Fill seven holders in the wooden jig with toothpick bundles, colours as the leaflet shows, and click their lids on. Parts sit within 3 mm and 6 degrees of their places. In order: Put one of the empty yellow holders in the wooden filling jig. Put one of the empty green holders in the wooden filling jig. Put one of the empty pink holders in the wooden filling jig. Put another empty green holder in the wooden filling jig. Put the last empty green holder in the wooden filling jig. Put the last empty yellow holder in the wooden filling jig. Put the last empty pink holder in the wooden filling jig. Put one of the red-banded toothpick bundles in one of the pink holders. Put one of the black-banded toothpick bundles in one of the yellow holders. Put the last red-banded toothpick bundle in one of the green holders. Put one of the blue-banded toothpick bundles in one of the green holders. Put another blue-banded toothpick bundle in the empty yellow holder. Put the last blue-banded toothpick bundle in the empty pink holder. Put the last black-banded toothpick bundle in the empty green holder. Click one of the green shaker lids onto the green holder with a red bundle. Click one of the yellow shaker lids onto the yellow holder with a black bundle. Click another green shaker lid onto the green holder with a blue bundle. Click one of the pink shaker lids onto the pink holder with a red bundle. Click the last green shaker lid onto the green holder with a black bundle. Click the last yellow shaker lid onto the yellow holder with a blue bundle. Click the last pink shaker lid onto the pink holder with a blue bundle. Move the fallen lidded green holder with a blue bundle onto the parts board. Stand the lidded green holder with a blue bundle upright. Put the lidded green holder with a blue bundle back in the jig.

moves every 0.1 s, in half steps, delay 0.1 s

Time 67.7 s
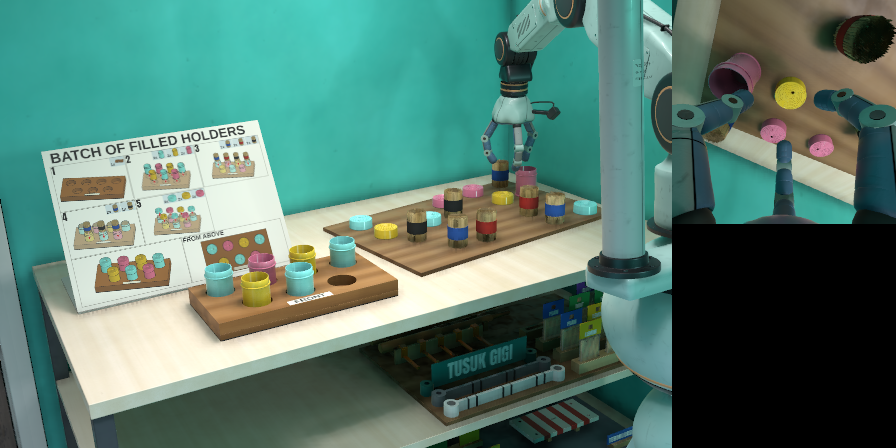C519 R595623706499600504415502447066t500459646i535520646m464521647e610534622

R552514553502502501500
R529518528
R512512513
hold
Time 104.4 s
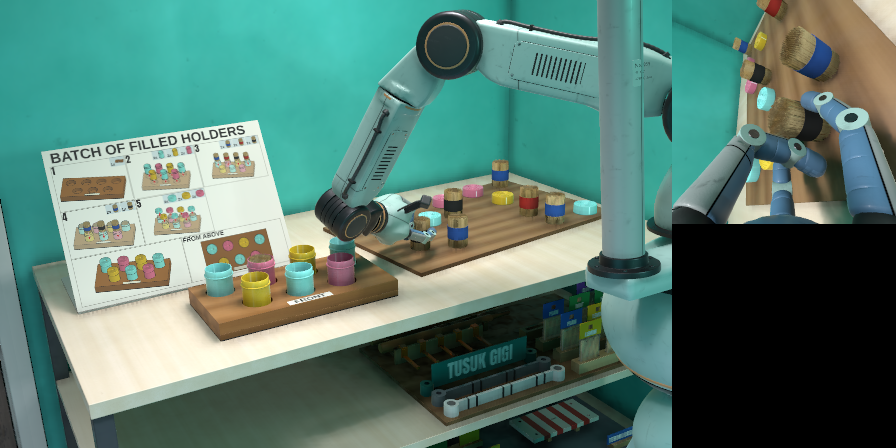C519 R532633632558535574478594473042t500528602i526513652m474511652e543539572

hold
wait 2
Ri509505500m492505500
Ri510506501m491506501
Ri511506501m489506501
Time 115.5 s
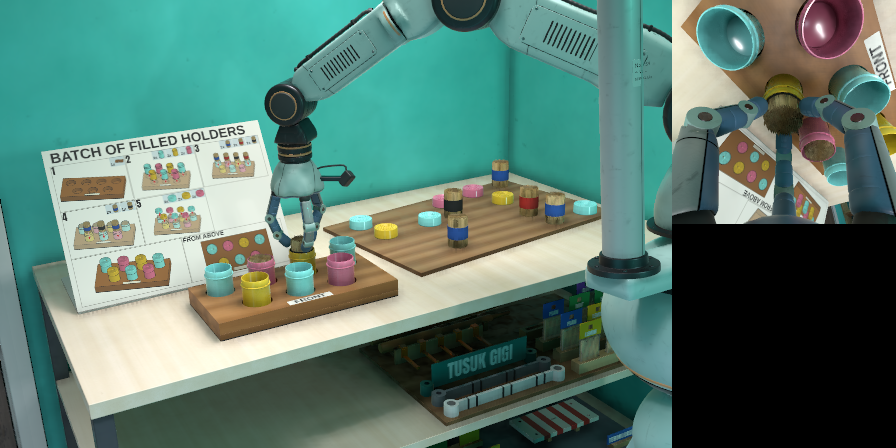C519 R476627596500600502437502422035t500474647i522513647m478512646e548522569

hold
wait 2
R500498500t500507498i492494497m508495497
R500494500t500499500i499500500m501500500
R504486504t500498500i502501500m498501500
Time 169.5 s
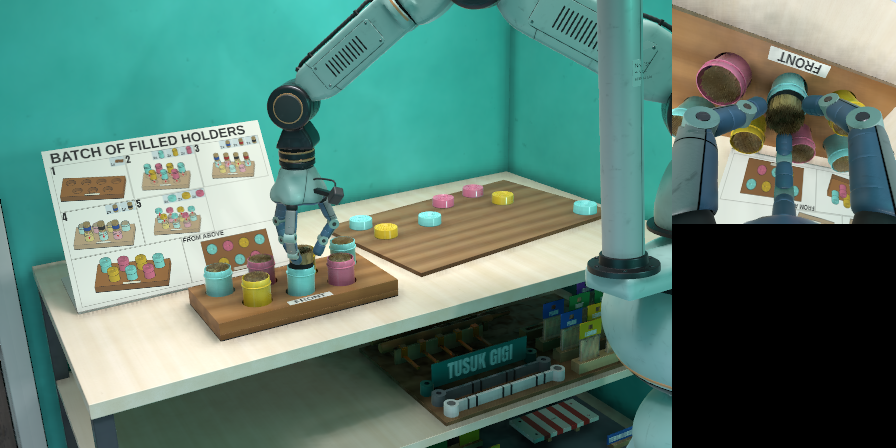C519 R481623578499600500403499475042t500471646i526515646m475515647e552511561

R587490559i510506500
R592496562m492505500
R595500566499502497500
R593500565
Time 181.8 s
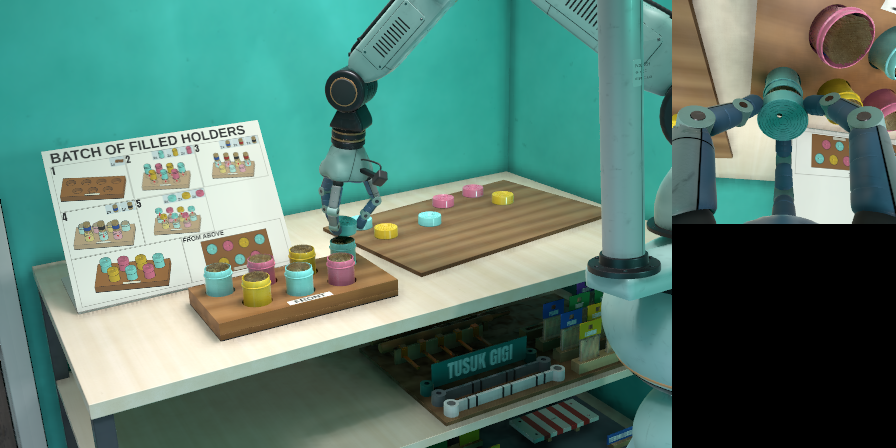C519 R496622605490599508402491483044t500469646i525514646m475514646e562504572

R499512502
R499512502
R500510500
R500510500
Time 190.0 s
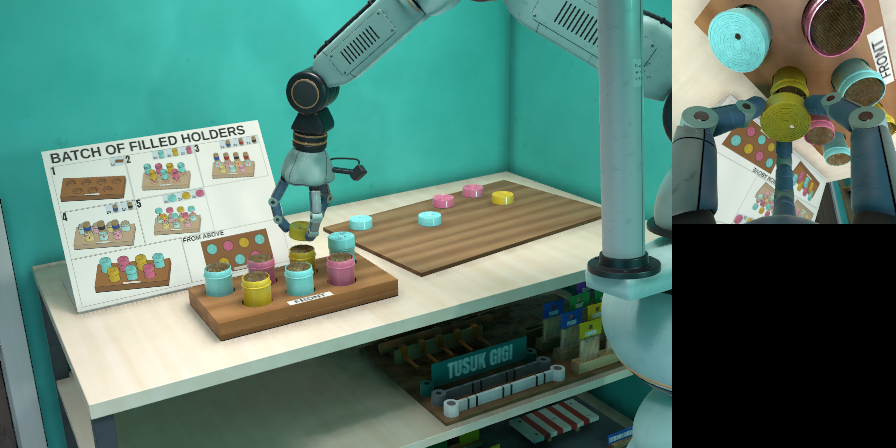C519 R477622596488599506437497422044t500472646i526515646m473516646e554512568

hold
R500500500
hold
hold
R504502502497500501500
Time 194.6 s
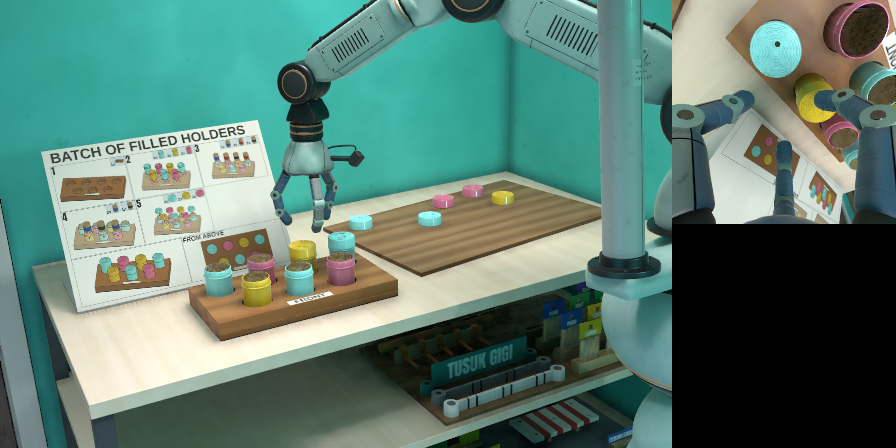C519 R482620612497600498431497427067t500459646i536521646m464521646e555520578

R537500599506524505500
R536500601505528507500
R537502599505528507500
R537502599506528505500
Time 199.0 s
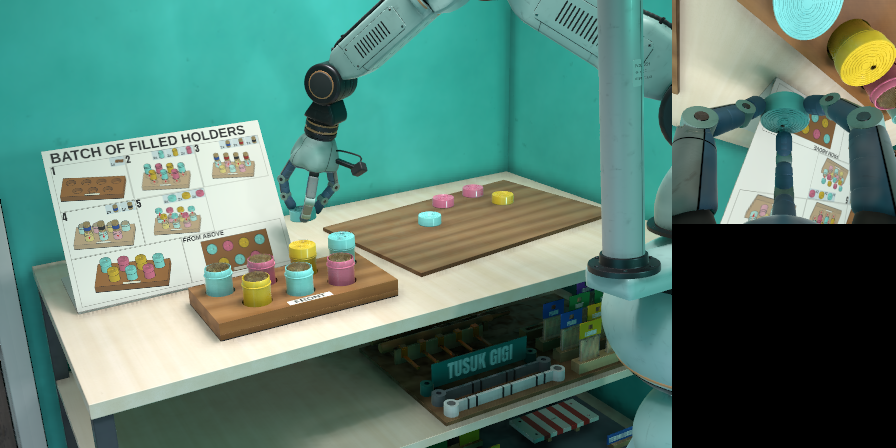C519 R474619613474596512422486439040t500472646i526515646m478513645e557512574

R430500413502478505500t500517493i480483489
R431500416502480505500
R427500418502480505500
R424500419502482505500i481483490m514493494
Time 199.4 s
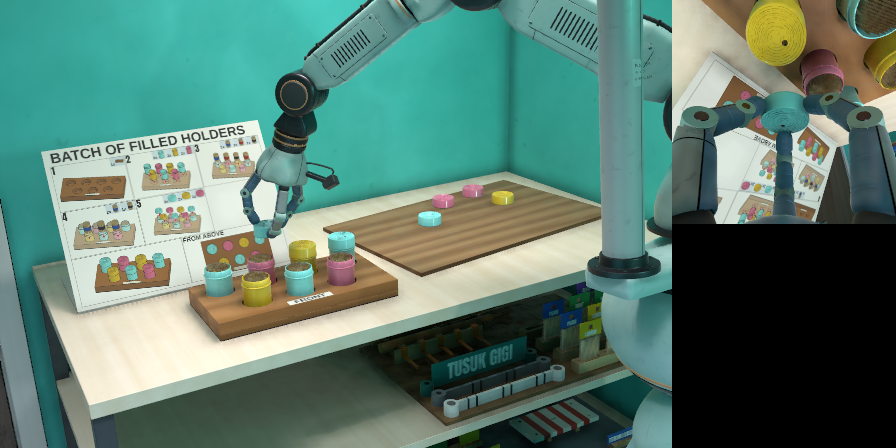C519 R458619594469595509433485427040t500472646i526514646m478513645e550516566

R424502424502484505500
R430506431501486503500i480483489
R448514452501492503500
R469518473501496503500
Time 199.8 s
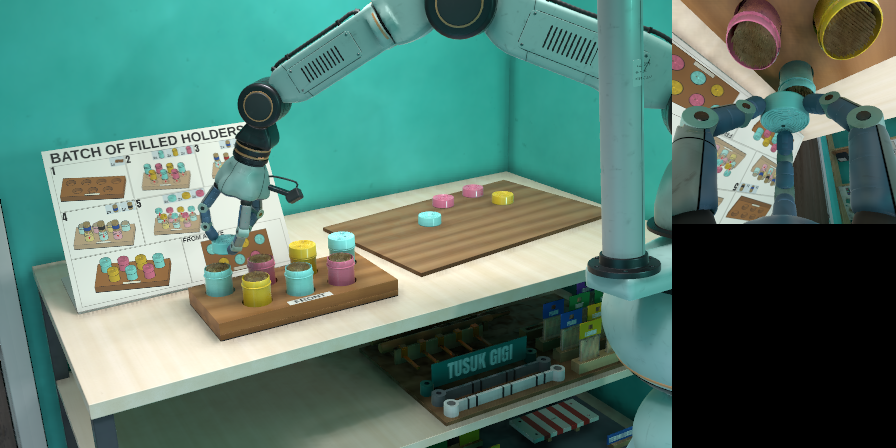C519 R444620579466594507441485421039t500472646i526513646m479513645e543526559

R488510489
R497504496499498502500m512493495
hold
hold
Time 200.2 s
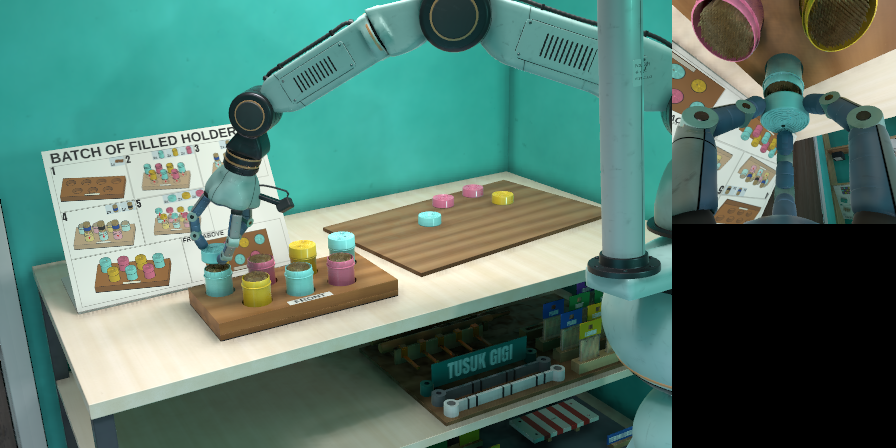C519 R442622578465594506442484420039t500472646i526514646m479513645e542528558

R500500500501500503500
R504502502501500512500t501518492m511493495
R508504502503500521500
R507506504503500517500
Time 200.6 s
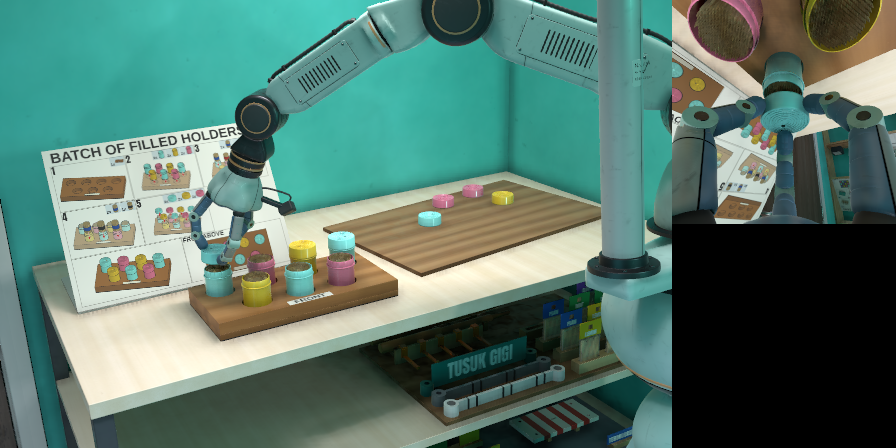C519 R442622578458590507444480420039t500472646i526514646m479513645e544523558

R504508502t501518492i479483488m510492495
R502512501
R500512500
R500510500t501518493i479483488m509493496
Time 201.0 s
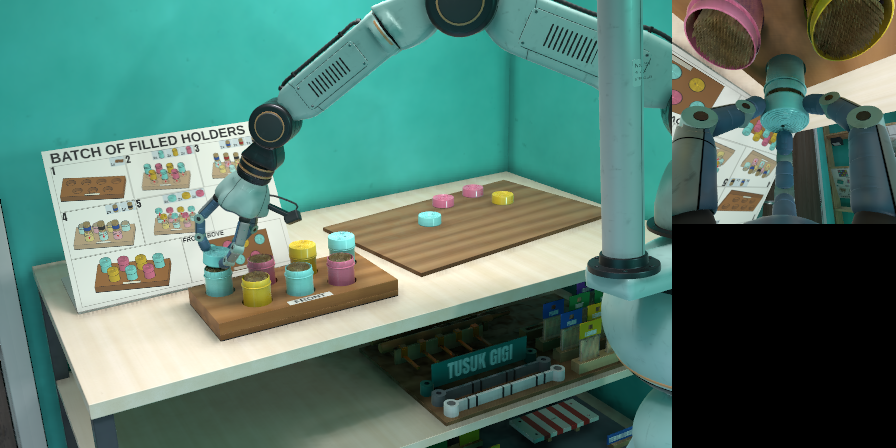C519 R443624578455589508444479420039t500472646i526514646m479513645e544523559

R500508500
R500508500
hold
R497504501t501519492m508493496
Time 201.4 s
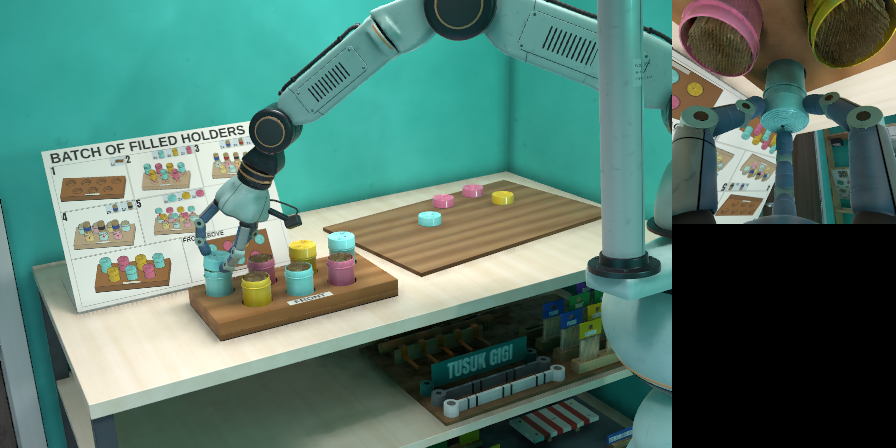C519 R443626578455589508444479420039t500472646i526514646m479513645e544524559

R495502502498500499500
R492502503496500494500t501518493
R493502501497500487500
R496504500497500483500t501518493i479482488
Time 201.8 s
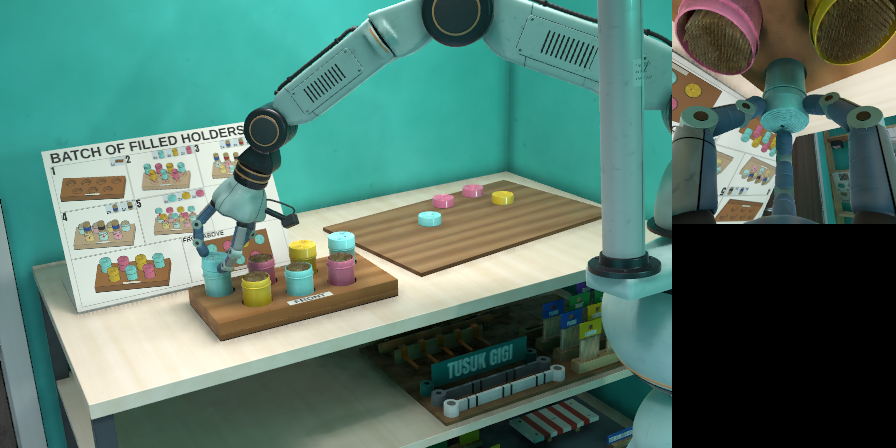C519 R442626579459591506443480420039t500472646i526514646m478513645e542528559

R497504501497500483500t501518493m508494497
R500506500496500489500t501518492
R501508498t501519492
R502510501
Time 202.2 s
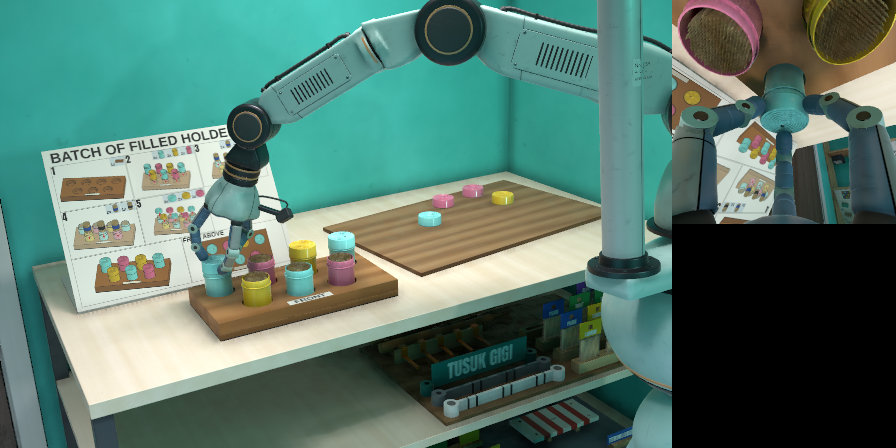C519 R442628579467594504442483420039t500472646i526514646m478513645e540533559

R500510500
R500510500
R500512500t501518493m507493497
R500516500
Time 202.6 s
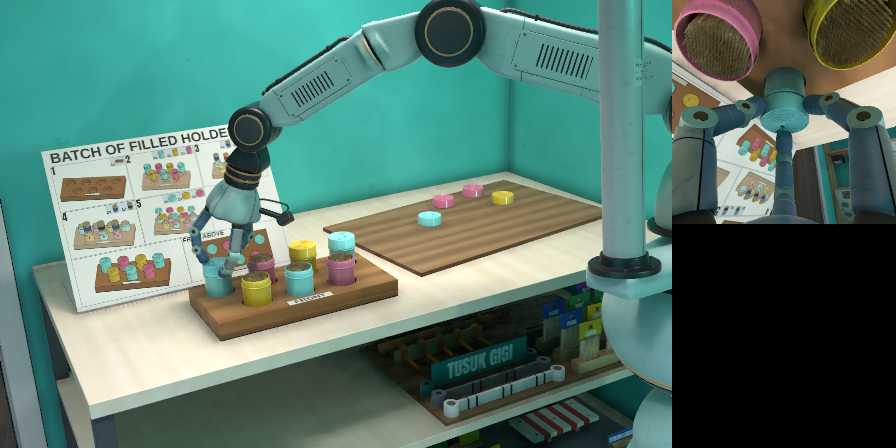C519 R442629579467594504442483420039t500472646i526514646m478513645e540533559

R500520500t501517493i481482489
R500522500
hold
R497500501t500516494i479489491m516491492
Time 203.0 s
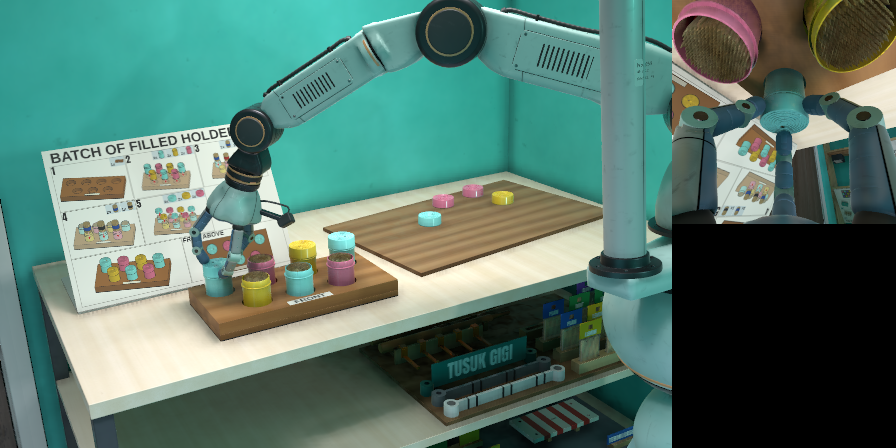C519 R442629579466594504442483420039t500472646i525514646m478513645e540533559

hold
R497502501
hold
Ri480486490
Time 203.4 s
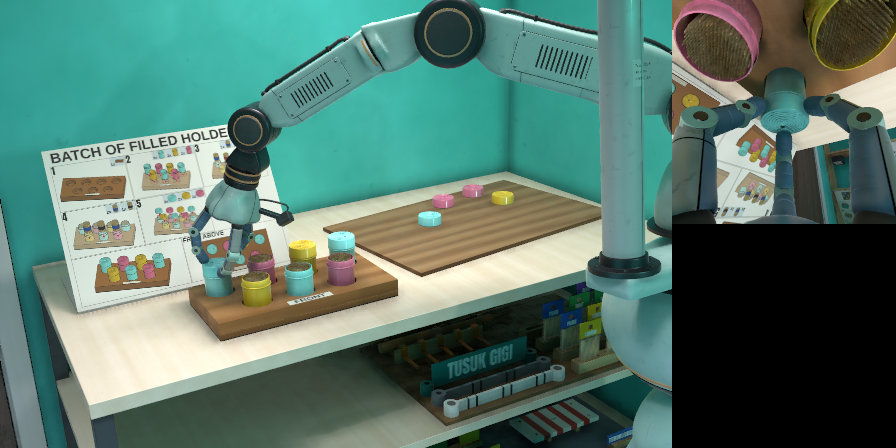C519 R442629579467594504442483420039t500472646i525515646m478512645e540534559

hold
R500502500t500508497i489493496m509495496
R500500500t500501500i499500500m500500501
R500490500t500498500i502501500m498501500
R500476500t500496500i503502500m496502500
R505464507t500490500i509505500m488507501
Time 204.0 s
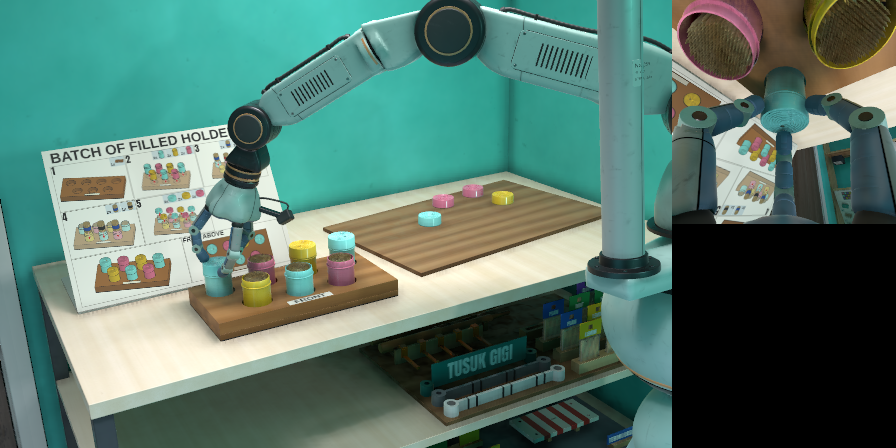C519 R442626579467594504442483420043t500469646i527517646m478513645e540532559

R517460520500502500500t500488500i510505500m484509501
R536466540501504498500t500492500i507503500m483510501
R556482562499504497500m487507500
R570492578499506497500m492505500
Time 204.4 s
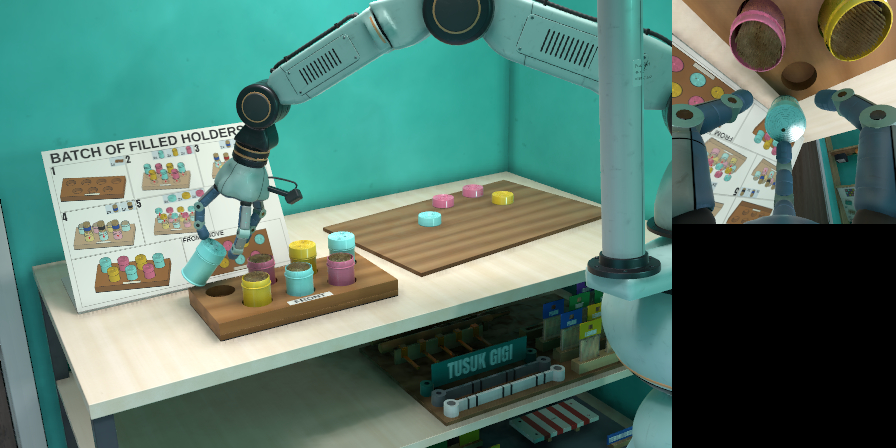C519 R449620587468595505440484422070t500458646i536521646m460523646e545523563

R574496580497510496500
R574500580497512496500m504498500
R572502579497512496500m506496500
R571500581498514495500
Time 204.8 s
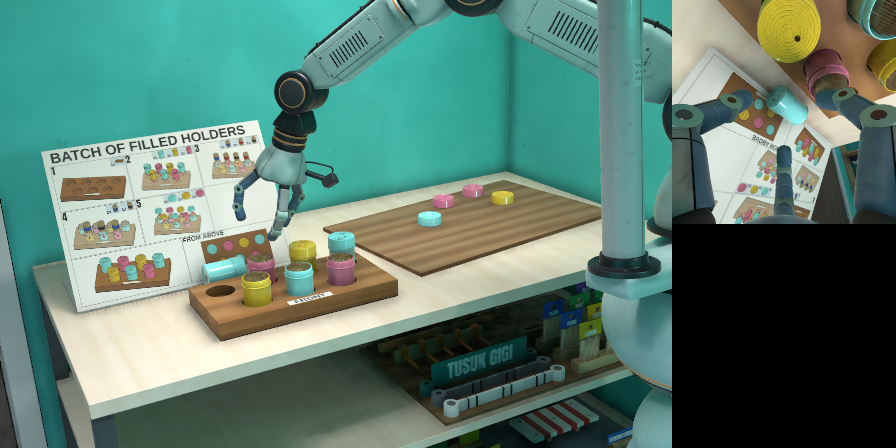C519 R466620605470595506434483427071t500458646i536521646m460523646e554515572

R573498582498516495500m503498500
R572500579498518495500
R572500579498518495500
R573500582497520492500
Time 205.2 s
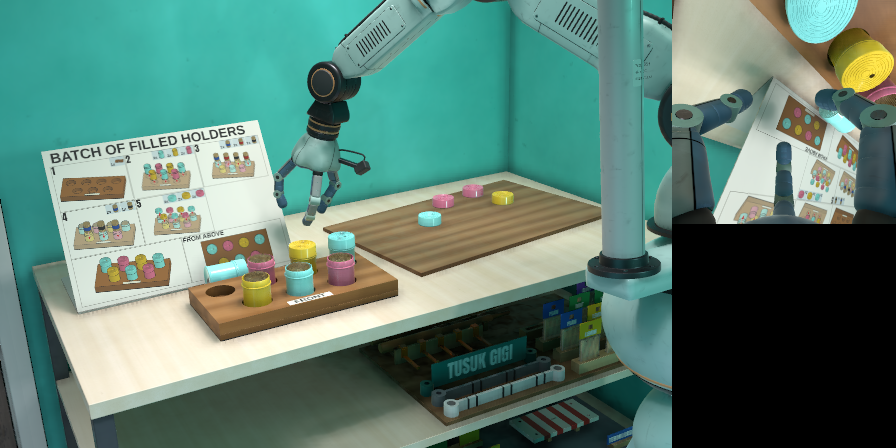C519 R482619622474596508424485437068t500458646i536521646m463521646e561512580

R573500582497520492500
R573500582496520494500
R573500582496520494500
R573498582498520495500
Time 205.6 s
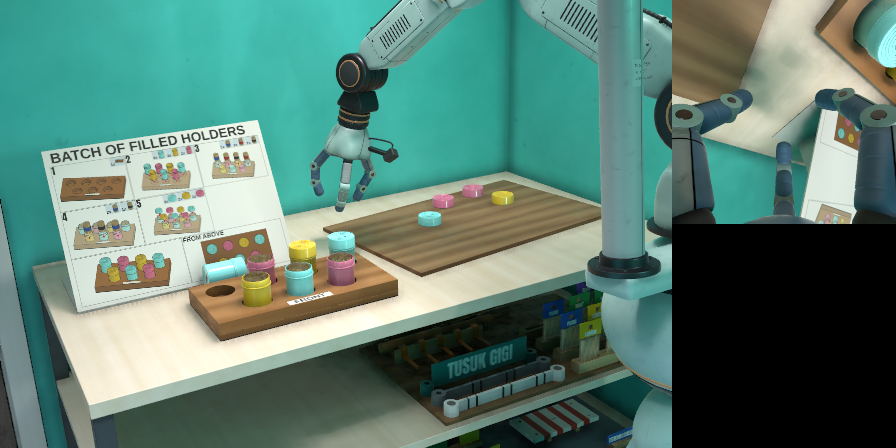C519 R498619641480598508415487450068t500458646i536521646m463521646e568512588

R570500578499520493500
R571500581497522492500
R571500581496522494500
R573500582498520495500
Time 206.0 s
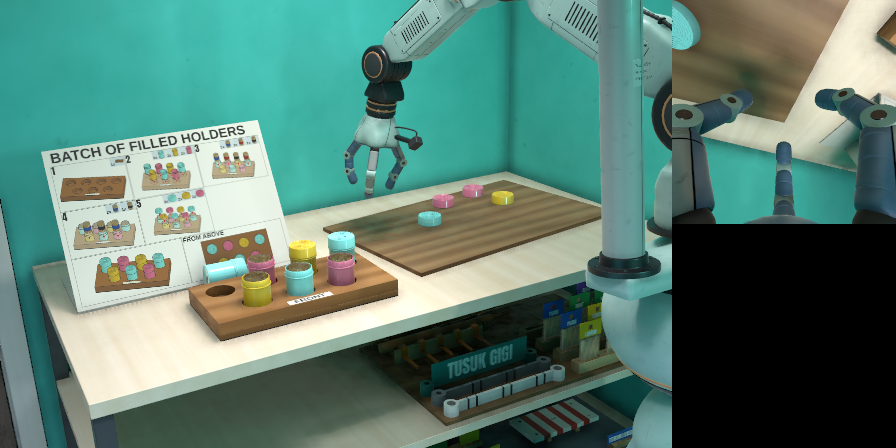C519 R514619658486599509407490464068t500458646i536521646m463521646e574515596

R572500579498520495500
R574500580498520495500
R573500582498518495500
R573500582498516495500
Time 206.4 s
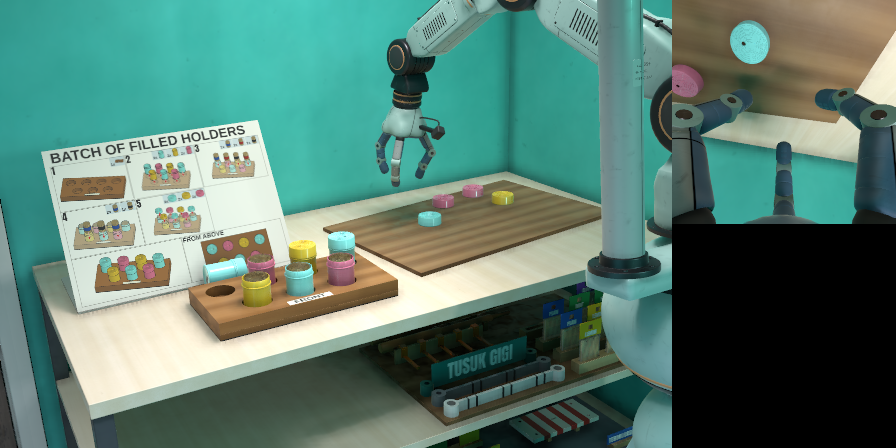C519 R530619676491599509403493478068t500458646i536521646m463521646e580521605

R574504580498514495500
R572514579498514495500
R569528577500512496500
R560546568499510497500
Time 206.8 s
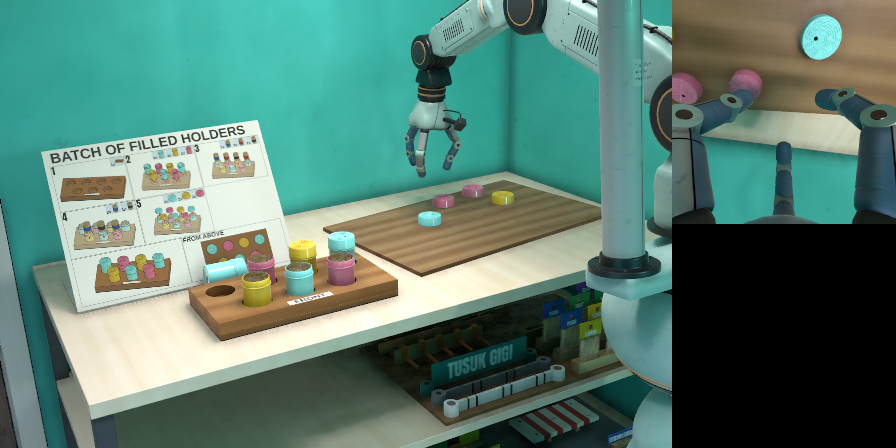C519 R546622693495600507401496488068t500458646i536521646m463521646e586534614

R544566551499510497500
R529570532
R512556515501504498500
R504530504
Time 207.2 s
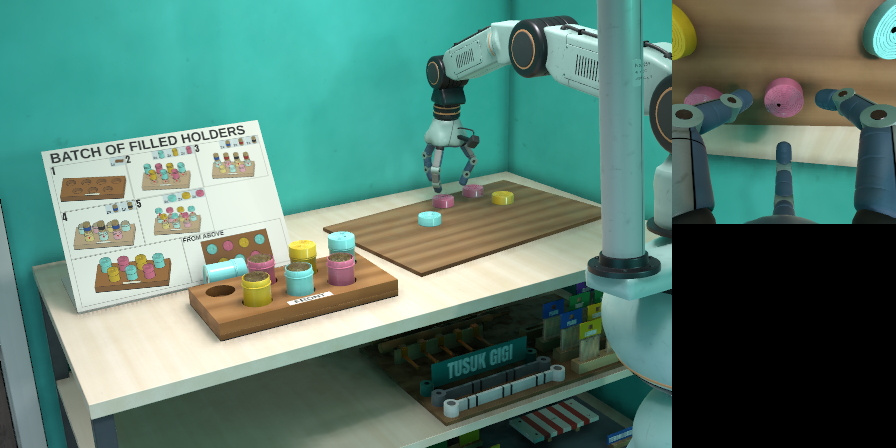C519 R553635701497600507400498493068t500458646i536521646m463521646e589551620

R500514500
hold
hold
hold
R495516502t500504500i496498500m504498500
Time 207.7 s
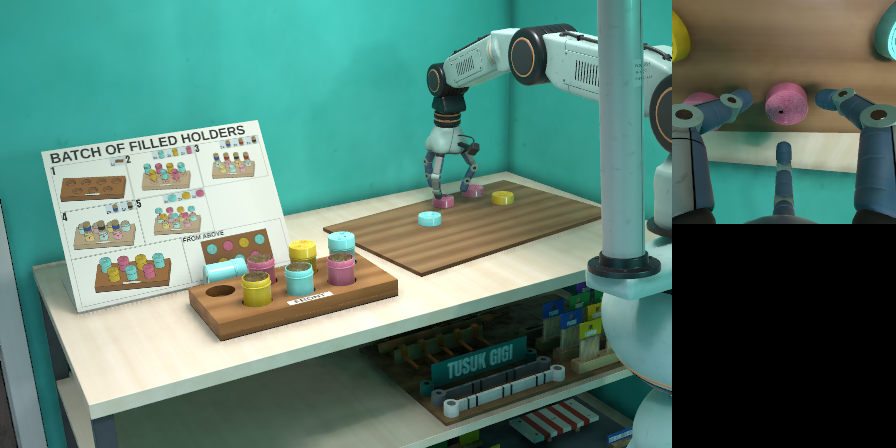C519 R553637701497600507400498494068t500458646i536521646m463521646e589552620

R492532503
R494536504t500504500i496498500m504498500
R498524504t500504500i496498500m504498500
R500512500t500504500i496498500m504498500
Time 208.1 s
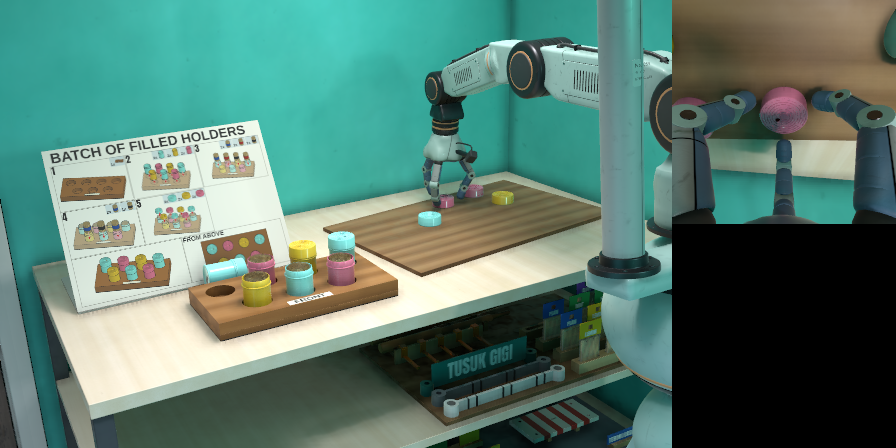C519 R552643702497600507400498494060t500462646i532519646m467519646e588561620

Rt500504500i496498500m504498500
Rt500504500i496498500m504498500
Rt500504500i496498500m503498500
Rt500504500i496498500m503498500
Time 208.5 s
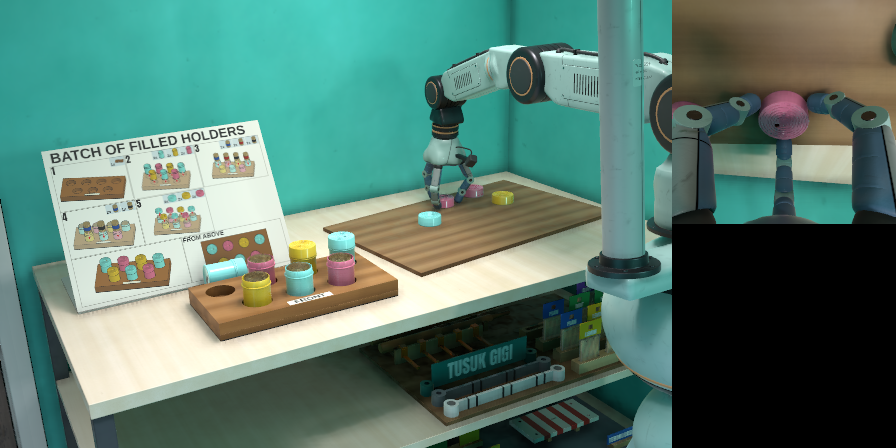C519 R552644702497600507400498494049t500467646i528516646m471517646e588561620

Rt500499500i501500500m500499500
Rt500505499i493495498m508495498
R500498500t500512496i484490493m516491494
R500484500t500518494i478487490m521488491
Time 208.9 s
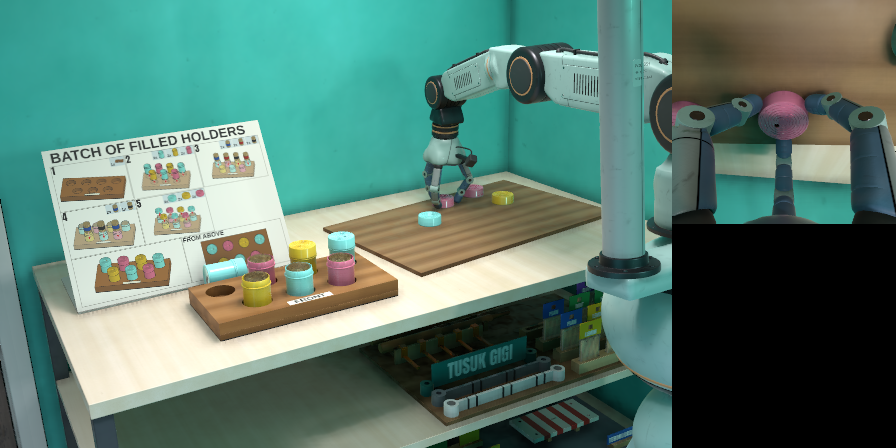C519 R552644702497600507400498494045t500469646i526515646m473515646e588560620

R498464499
R495438493
R488416485
R471416463
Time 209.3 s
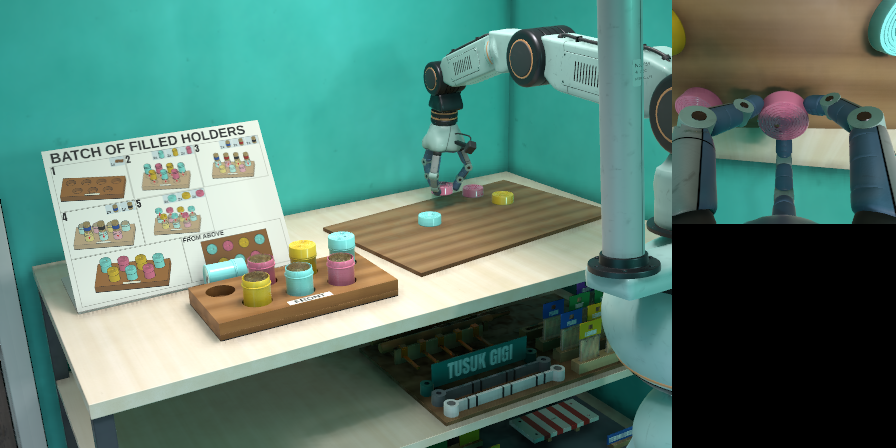C519 R551631700497600507400498494044t500470646i526515646m474515646e588548619

R454430441499502502500
R441454426501502503500
R434474417
R431488416499500502500
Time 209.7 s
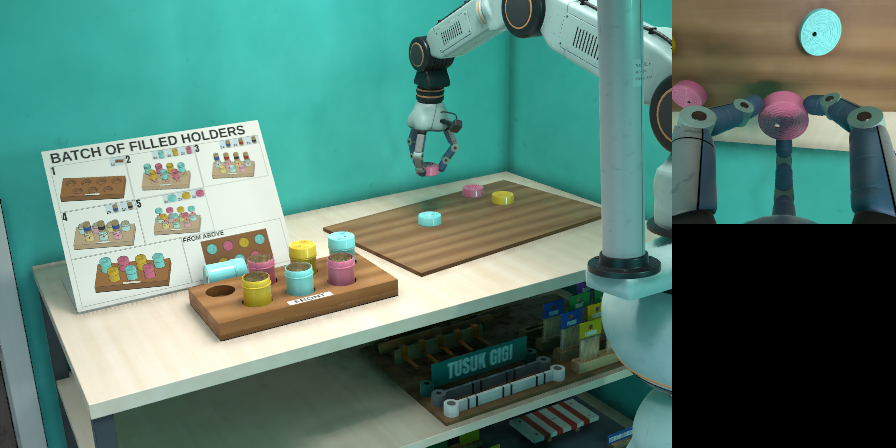C519 R538620685496600508400496495044t500470646i526515646m474515646e583527610

R431496416
R431500416500502504500
R431500416
R431500414500502504500
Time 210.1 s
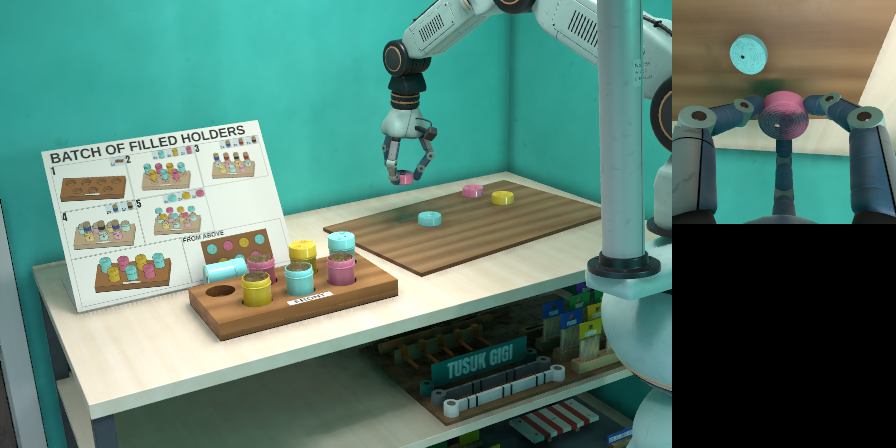C519 R523619666494599509400494496044t500470646i526515646m474515646e576518600

R430500413
R430500413500500504500
R431500416500502504500
R431500416500502504500
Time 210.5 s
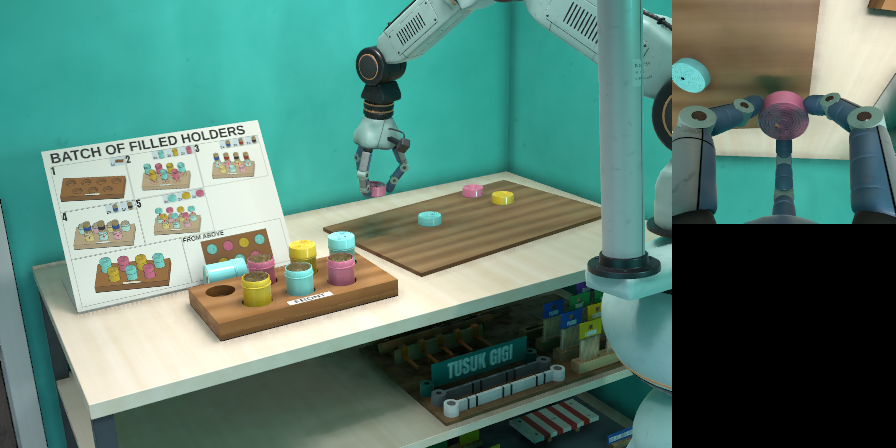C519 R508619647491599510400491497044t500470646i526515646m474515646e569513591

R431500416500502504500
R431500414500502504500
R431500414502500505500
R431500414
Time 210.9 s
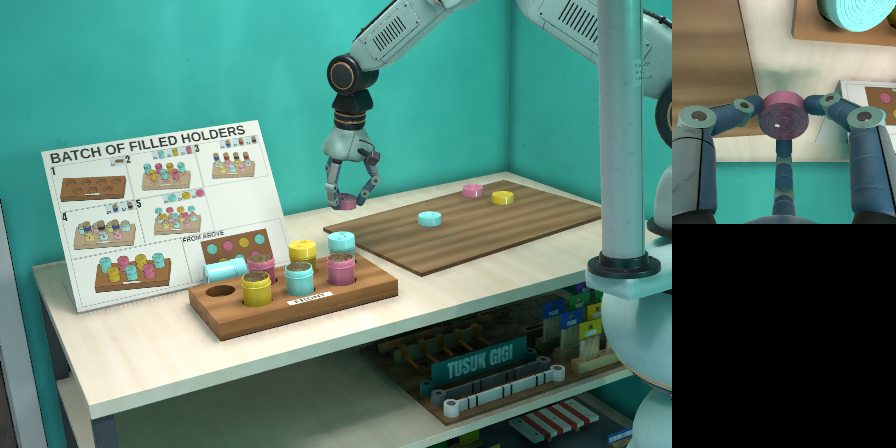C519 R492620629488599511401488498044t500470646i526515646m474515646e562512582

R431500414501502503500
R431502416500502504500
R429500415
R431500414501500503500
